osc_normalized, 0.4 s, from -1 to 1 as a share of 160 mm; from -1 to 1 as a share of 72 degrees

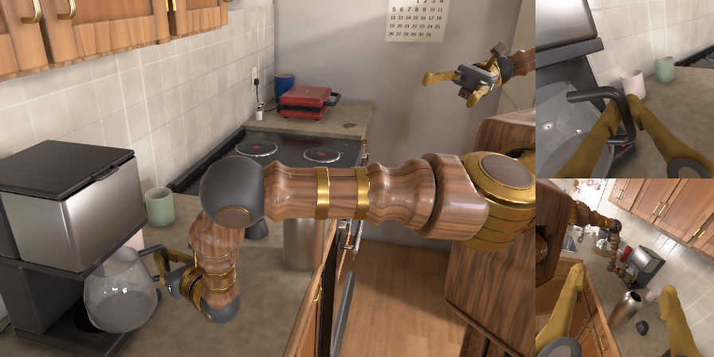R 385 -71 439, -18 98 -7, 95 19 25, 100. L 504 577 129, 97 26 -4, 26 -97 2, 5. Camera -250 701 657, 81 -40 -43, -45 -89 -1

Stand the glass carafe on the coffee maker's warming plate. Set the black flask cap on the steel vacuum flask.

[0.000, 0.000, 0.000, 0.000, 0.000, 0.000, -1.00, 0.145, 0.147, -0.061, 0.000, 0.000, 0.000, 1.00]
